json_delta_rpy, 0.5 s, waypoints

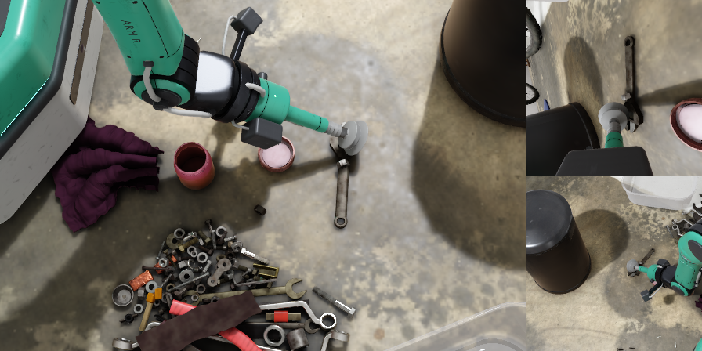R 614 -63 21, 79 1 -62, -62 -1 -79, 40. Camera 570 -417 895, -8 32 -94, 99 9 -5

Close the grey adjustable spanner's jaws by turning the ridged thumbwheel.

{"arm": {"position": {"x": -10.5, "y": -8.6, "z": 9.2}, "rotation": {"roll": 0.1, "pitch": 0.4, "yaw": 0.0}}}
